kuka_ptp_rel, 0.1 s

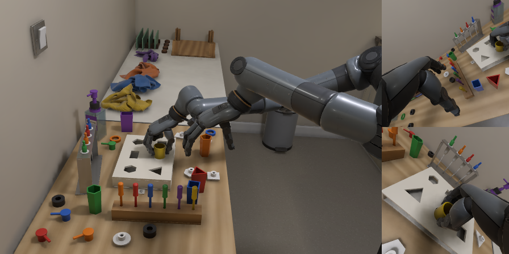R joints 45 32 -30 60 34 -57 21, 754 -292 70, -1 -2 -100, 100 0 -1, 32, tips 17 20 124, 26 69 125, 6 69 124, -14 42 56. L joints 90 42 -74 82 -115 73 -117, 631 -14 257, 0 0 -100, -100 0 0, 96, tips 17 13 122, 29 -106 123, 6 -107 125, -18 -107 121. Torso joints 653. Base. Camera 793 831 764, -11 -88 -47, -99 10 6

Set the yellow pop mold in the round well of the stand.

R: GRIP(33.3)
R: SET_thumb({thumb_x -0.1, thumb_y -2.5, thumb_z 0.0})
R: SET_index({index_x 0.0, index_y 1.7, index_z 0.1})
R: SET_middle({middle_x 0.0, middle_y 1.7, middle_z 0.0})
